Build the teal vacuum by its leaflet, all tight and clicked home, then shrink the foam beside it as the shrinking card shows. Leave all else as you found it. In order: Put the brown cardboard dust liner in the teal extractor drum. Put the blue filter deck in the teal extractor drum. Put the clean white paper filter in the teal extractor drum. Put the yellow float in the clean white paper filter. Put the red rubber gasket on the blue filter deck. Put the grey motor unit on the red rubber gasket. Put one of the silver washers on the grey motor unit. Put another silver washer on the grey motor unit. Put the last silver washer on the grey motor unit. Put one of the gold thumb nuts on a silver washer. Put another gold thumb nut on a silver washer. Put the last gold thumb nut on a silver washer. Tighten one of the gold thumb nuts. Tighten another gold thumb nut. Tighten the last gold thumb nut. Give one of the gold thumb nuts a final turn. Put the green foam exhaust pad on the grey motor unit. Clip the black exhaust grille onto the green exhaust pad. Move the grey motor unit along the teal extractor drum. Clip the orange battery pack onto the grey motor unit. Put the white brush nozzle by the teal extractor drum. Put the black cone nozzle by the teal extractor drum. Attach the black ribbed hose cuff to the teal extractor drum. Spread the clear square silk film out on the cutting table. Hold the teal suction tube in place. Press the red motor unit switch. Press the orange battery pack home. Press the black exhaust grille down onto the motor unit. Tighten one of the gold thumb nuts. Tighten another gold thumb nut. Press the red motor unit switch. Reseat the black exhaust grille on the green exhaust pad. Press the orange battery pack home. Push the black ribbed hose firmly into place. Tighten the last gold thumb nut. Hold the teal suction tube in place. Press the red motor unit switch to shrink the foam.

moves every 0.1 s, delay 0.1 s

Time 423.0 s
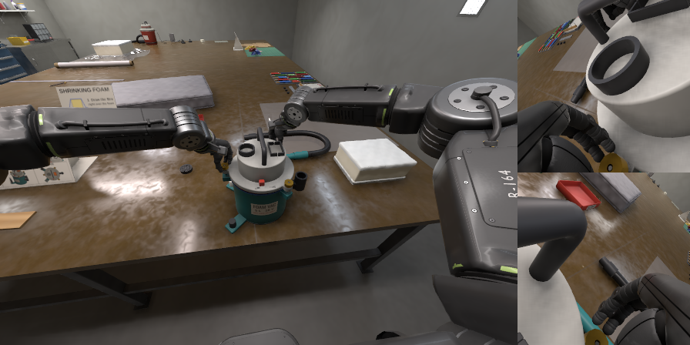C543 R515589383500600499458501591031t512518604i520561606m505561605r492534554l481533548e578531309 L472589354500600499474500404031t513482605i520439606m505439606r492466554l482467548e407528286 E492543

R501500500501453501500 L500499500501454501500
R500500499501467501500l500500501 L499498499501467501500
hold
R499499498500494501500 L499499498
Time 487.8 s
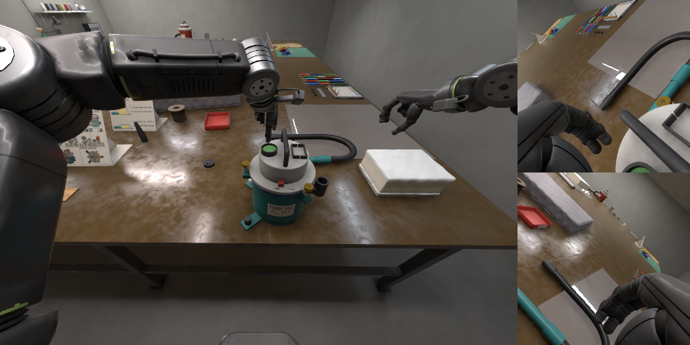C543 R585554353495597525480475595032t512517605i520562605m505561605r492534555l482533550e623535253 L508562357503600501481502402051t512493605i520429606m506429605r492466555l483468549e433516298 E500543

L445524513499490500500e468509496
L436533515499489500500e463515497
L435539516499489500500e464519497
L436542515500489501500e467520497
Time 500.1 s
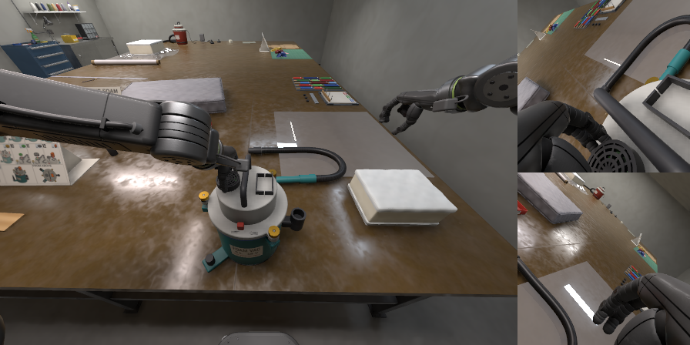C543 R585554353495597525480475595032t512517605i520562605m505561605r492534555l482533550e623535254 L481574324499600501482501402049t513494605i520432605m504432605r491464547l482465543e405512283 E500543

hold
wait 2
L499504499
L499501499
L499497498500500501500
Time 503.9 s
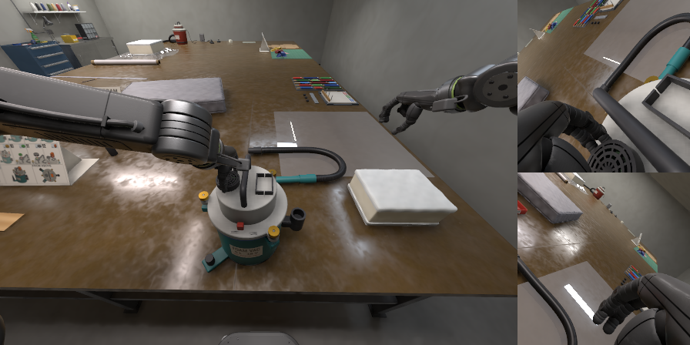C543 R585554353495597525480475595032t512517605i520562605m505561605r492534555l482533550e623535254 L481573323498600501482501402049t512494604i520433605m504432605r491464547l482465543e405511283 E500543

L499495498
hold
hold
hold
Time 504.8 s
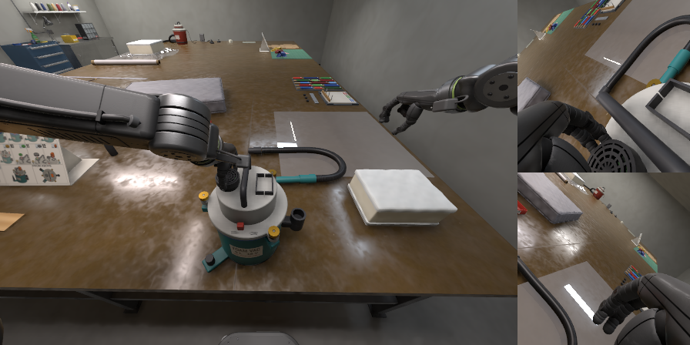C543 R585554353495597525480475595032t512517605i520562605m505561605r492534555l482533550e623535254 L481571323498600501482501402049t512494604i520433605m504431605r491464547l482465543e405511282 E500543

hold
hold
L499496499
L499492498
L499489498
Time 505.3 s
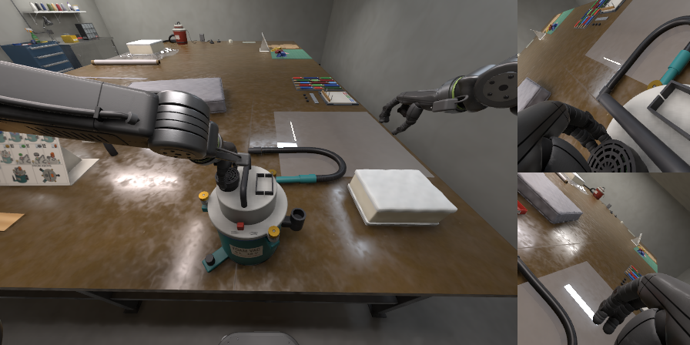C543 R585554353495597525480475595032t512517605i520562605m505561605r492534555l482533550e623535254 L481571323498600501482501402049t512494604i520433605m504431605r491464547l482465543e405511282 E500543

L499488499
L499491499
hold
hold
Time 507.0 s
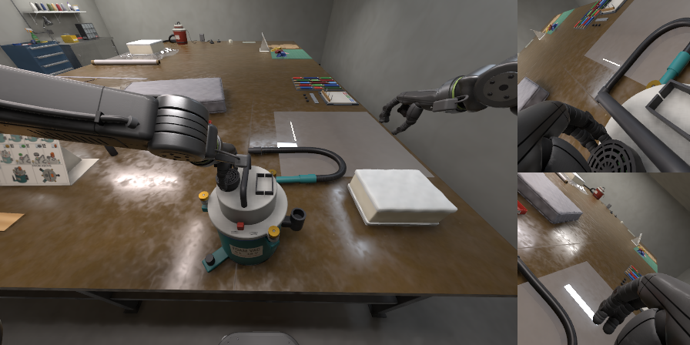C543 R585554353495597525480475595032t512517605i520562605m505561605r492534555l482533550e623535254 L482572324500600501482501402049t512494604i520433605m504432605r491464547l482465543e405511282 E500543

L499502498
L499504498
L499506499
L499507499
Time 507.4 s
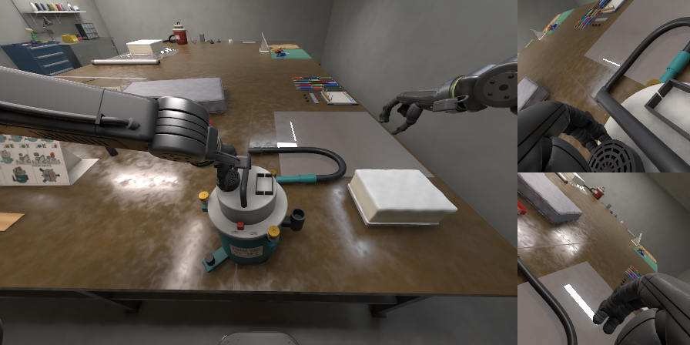C543 R585554353495597525480475595032t512517605i520562605m505561605r492534555l482533550e623535254 L481573323500600501482501402049t512494604i520433605m504431605r491464547l482465543e405512282 E500543

L499507499
L499507499
L499509499
L499511499
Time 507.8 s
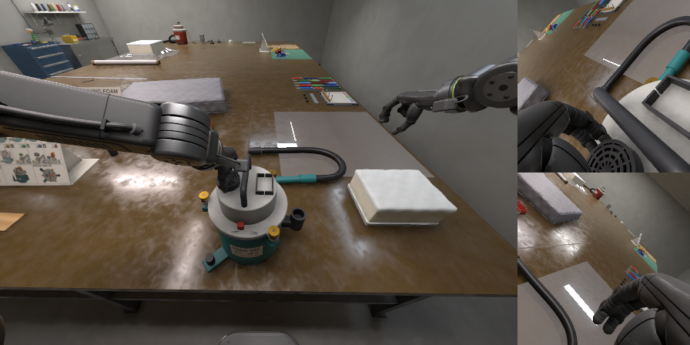C543 R585554353495597525480475595032t512517605i520562605m505561605r492534555l482533550e623535254 L482574324500600501482501402049t512494604i520433605m504431605r491464547l482465543e405512283 E500543

hold
hold
hold
L499506499
L499501499
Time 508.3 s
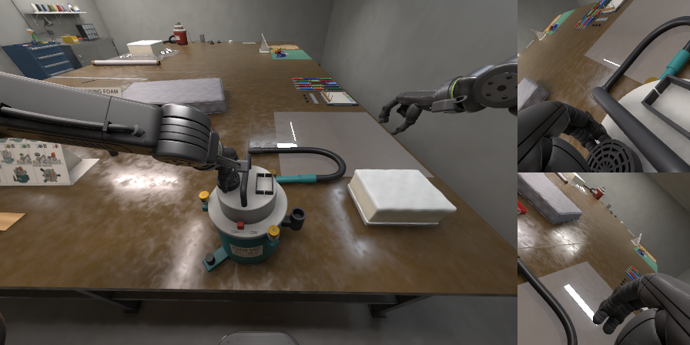C543 R585554353495597525480475595032t512517605i520562605m505561605r492534555l482533550e623535255 L482574324500600502482502402049t512494604i520433605m504432604r491464547l482465543e405513284 E500543

L499497499
L499494499
L499494498
hold
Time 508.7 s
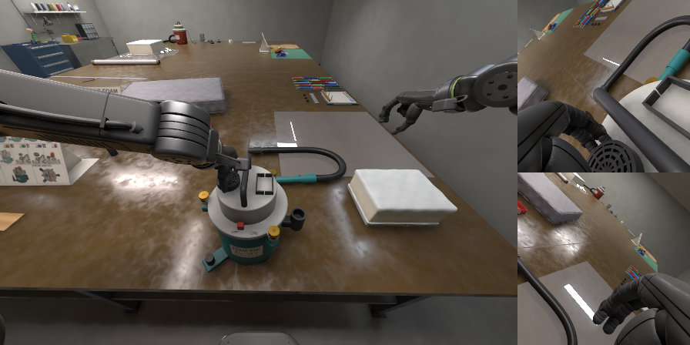C543 R585554353495597525480475595032t512517605i520562605m505561605r492534555l482533550e623535254 L482574324500600501482501402049t512494604i520433605m504432604r491464547l482465543e405512283 E500543

L499495498
hold
hold
hold
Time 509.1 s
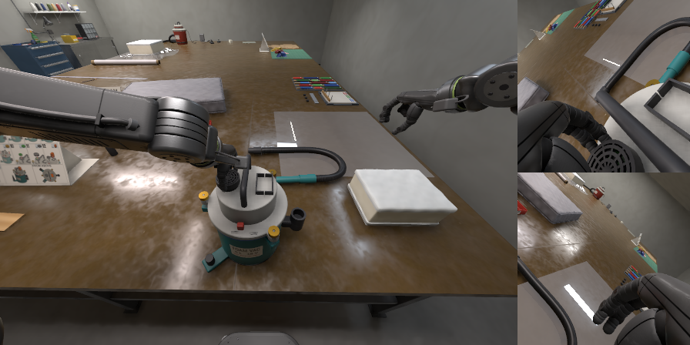C543 R585554353495597525480475595032t512517605i520562605m505561605r492534555l482533550e623535254 L481572323500600501482501402049t512494604i520433605m504432605r491464547l482465543e404512282 E500543

hold
L499503499e502499500
L499506499
L499508499
L499508499
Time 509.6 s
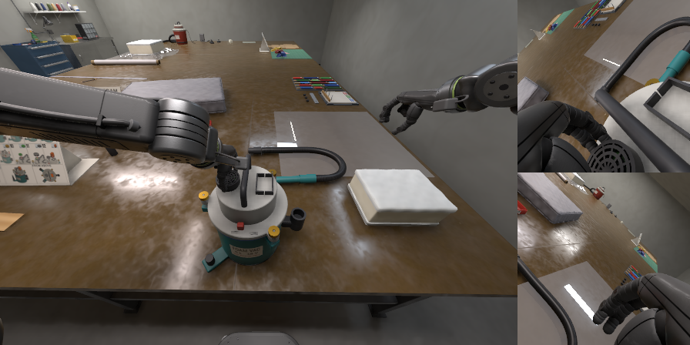C543 R585554353495597525480475595032t512517605i520562605m505561605r492534555l482533550e623535254 L481573324500600501482501402049t512494604i520433605m504432605r491464547l482465543e405512282 E500543

L499508499
L499510499
L499511499
L499513499
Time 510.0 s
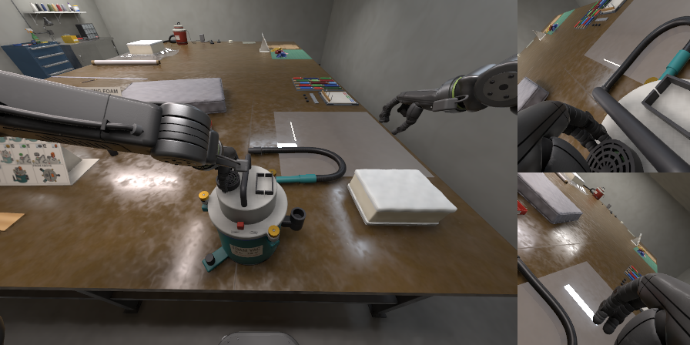C543 R585554353495597525480475595032t512517605i520562605m505561605r492534555l482533550e623535254 L482574324500600502482502402049t512494604i520433605m504432604r491464547l482465543e405512283 E500543

L499514499
L498515499
L498515499
hold
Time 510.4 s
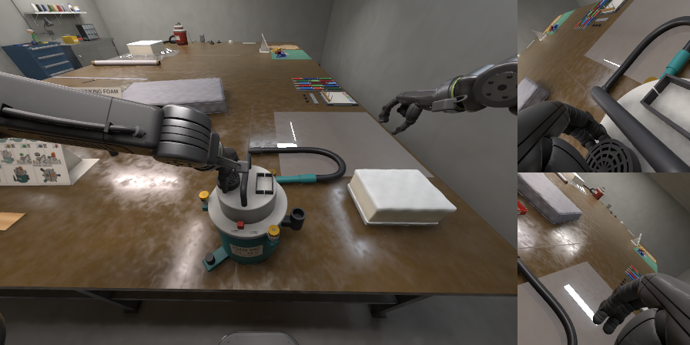C543 R585554353495597525480475595032t512517605i520562605m505561605r492534555l482533550e623535255 L482575324500600502482502402049t511494604i520433605m504432604r491464547l482465543e405513284 E500543

hold
hold
hold
L498508499
L498504499
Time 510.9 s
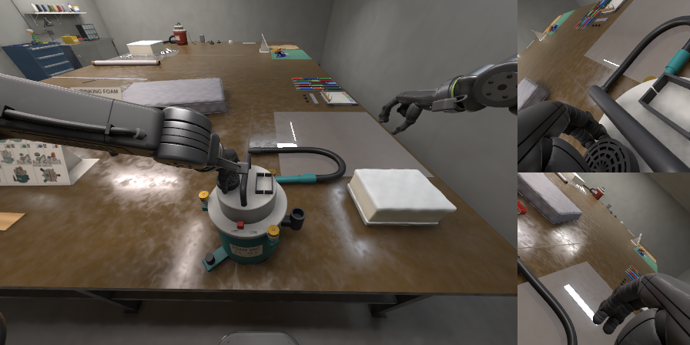C543 R585554353495597525480475595032t512517605i520562605m505561605r492534555l482533550e623535255 L482575324500600502482502402049t511494604i520434605m504432604r491464547l482465543e405513284 E500543

L498501499
L498498499
L498494499
L498492499
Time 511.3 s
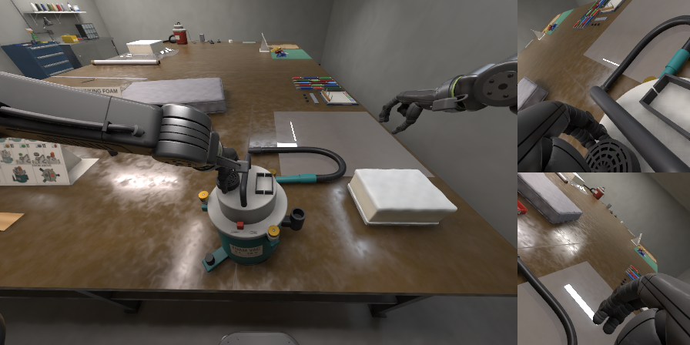C543 R585554353495597525480475595032t512517605i520562605m505561605r492534555l482533550e623535254 L482575324500600501482501402049t511494604i521434605m504432604r491464547l482465543e405512283 E500543

L498492499
hold
hold
hold
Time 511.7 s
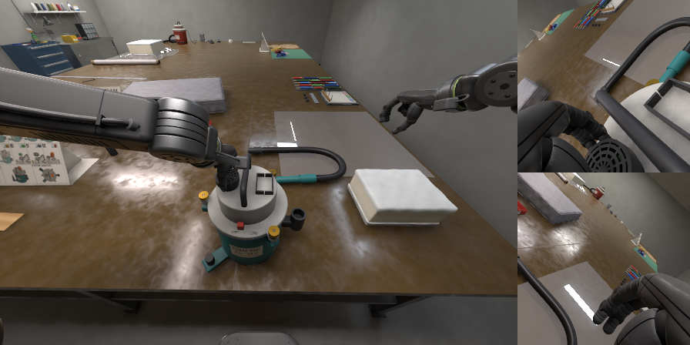C543 R585554353495597525480475595032t512517605i520562605m505561605r492534555l482533550e623535254 L481573324500600501482501402049t511494604i521433605m504432604r491464547l482465543e404512282 E500543

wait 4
L498500499
hold
hold
L498495498
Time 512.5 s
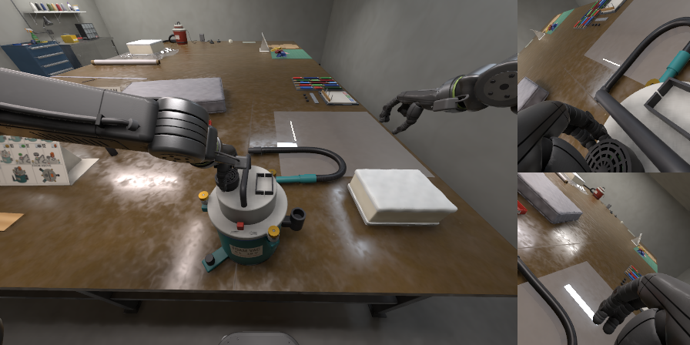C543 R585554353495597525480475595032t512517605i520562605m505561605r492534555l482533550e623535254 L481573324500600501482501402049t511494604i521433605m504432604r491464547l482465543e404512282 E500543

L499491498
L499487499e501493495
L499487499
L500490499
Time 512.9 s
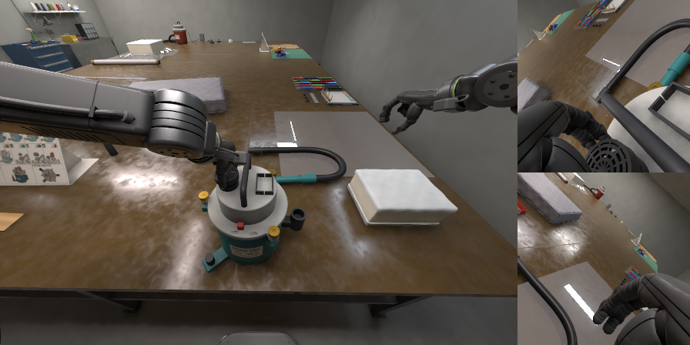C543 R585554353495597525480475595032t512517605i520562605m505561605r492534555l482533550e623535254 L481570323500600501482501402049t511494604i521433605m504432604r491464547l482465543e404511281 E500543

hold
hold
hold
L498506499
L498511498
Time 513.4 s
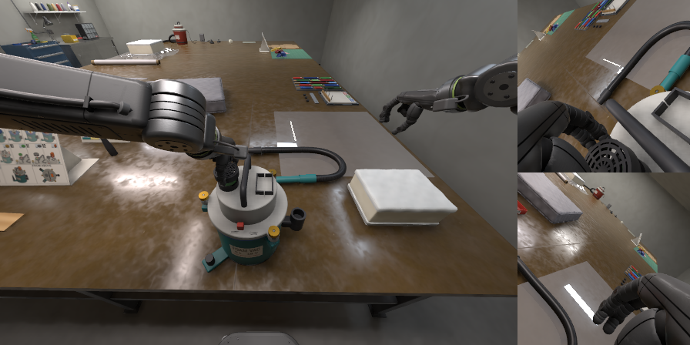C543 R585554353495597525480475595032t512517605i520562605m505561605r492534555l482533550e623535254 L482568324500600501482501402049t511494604i521433605m504432604r491464547l482465543e404510280 E500543

L499513498t503458488
L499511499
L499508499
L499507499
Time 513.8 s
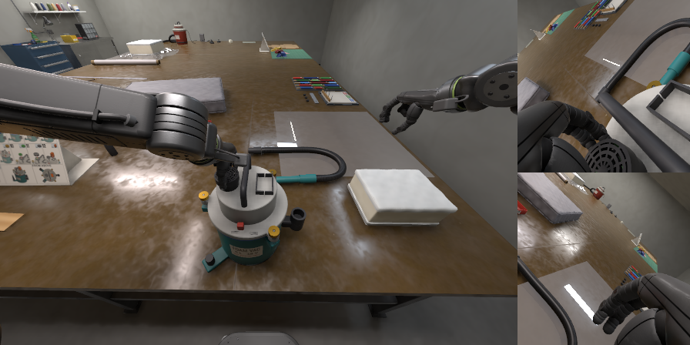C543 R585554353495597525480475595032t512517605i520562605m505561605r492534555l482533550e623535254 L481572323500600501482501402049t511494604i521433605m504432604r491464547l482465543e405511282 E500543

L499507498
L499508498
L499508499
L499507499
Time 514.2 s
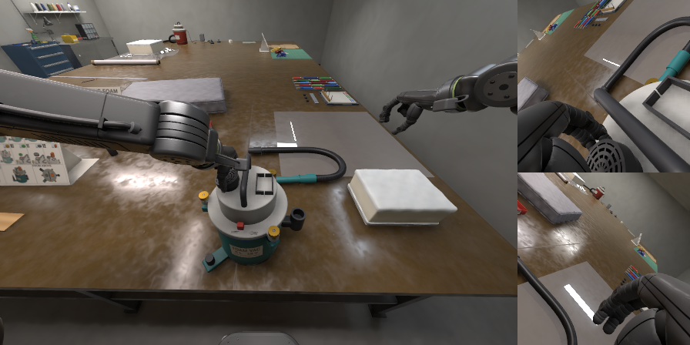C543 R585554353495597525480475595032t512517605i520562605m505561605r492534555l482533550e623535254 L481574323500600501482501402049t511494604i521433605m504431605r491464547l482465543e405512283 E500543

L498507499
L498508499
L498508499
L498508499
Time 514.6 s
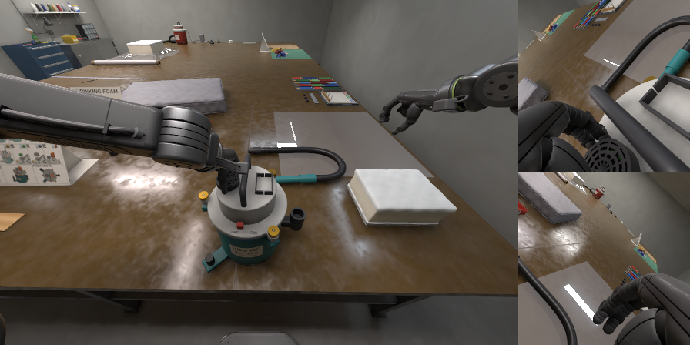C543 R585554353495597525480475595032t512517605i520562605m505561605r492534555l482533550e623535254 L482575324500600502482502402049t511494604i521434605m504432604r491464547l482465543e405513284 E500543

Lt505458488
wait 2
L498505499
L498503499
L498501499
L498499499
